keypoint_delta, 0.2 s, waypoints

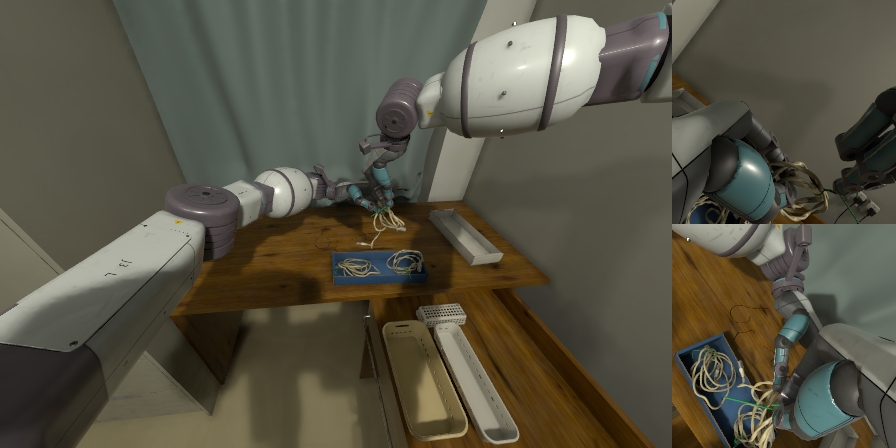R 143 314 553, 35 93 -13, -38 27 89, 0, tips 20 51 154, 25 64 155, 9 56 79. L 138 373 606, 52 21 -83, -85 8 -52, 0, tips 23 -51 151, 30 -67 153, 6 -67 151. Base. Head 0 36. Camera 750, 0 58 81, 100 0 0

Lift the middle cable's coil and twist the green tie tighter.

R499501499503497496499500504t505530487i506469485m500500500 L502500500493501497501501501t502479491i499514494m500504499 B500500500
